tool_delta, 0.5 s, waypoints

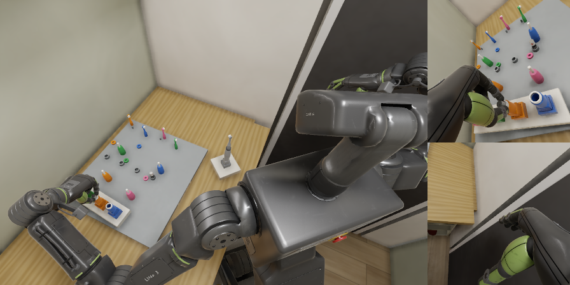R 459 497 536, 0 100 1, -57 0 82, 96, tips 15 -12 123, 21 106 124, 4 106 125, -13 107 122, -28 104 102. L -372 714 279, -1 100 4, -21 4 -98, 2, tips 16 -35 124, 16 -58 125, 7 -45 66, -10 -41 59, -21 -40 53. Base. Camera 848, 4 81 58, 100 -5 0

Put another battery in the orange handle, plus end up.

R500500500 L500500500500500500505t500504500i499496500m500500500r500500500l500500500 B500500500
